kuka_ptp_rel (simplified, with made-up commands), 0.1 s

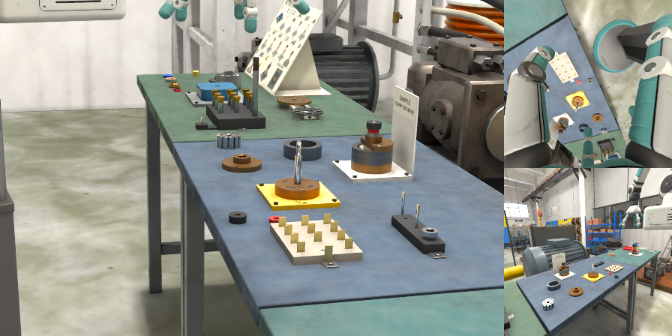R joints 46 -2 140 0 43 -136, 287 -237 391, 0 0 -100, 0 100 0, 156, tips 0 -86 147, 113 -37 129, 50 69 147, -50 69 147, -113 -37 129. Torso joints 913. Base. Camera -222 -1446 542, 40 87 -29, 91 -41 2

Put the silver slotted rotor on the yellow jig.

PTP_REL {A1 -3.04, A2 0.89, A3 0.20, A4 0.00, A5 -1.08, A6 3.05}
GRIP(137.8)
SET_thumb({thumb_x 0.0, thumb_y 3.4, thumb_z 0.1})
SET_middle({middle_x -1.9, middle_y -2.6, middle_z 0.1})
SET_ring({ring_x 2.0, ring_y -2.6, ring_z 0.1})
